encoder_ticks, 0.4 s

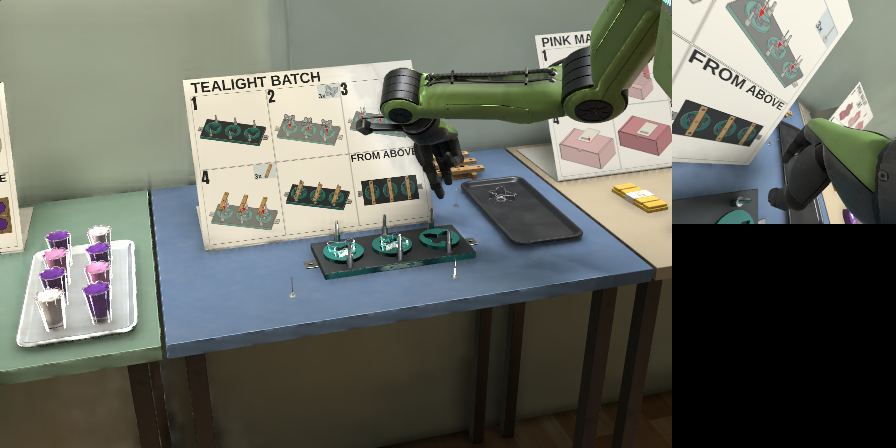R joints 6 37 80 -107 87, 337 -517 86, -30 5 -95, -23 -97 2, 25, tips 15 19 124, 15 74 126, 7 43 74, -10 40 66. Torso joints 832. Base. Camera 340 800 648, 13 -89 -44, -99 -13 -3
2112,2473,2961,832,3035,25,15,19,124,15,74,126,7,43,74,-10,40,66,832,0,0,2048

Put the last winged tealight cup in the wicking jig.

1993,2543,3012,937,2911,25,15,18,124,15,74,126,7,43,74,-10,40,66,832,0,0,2048
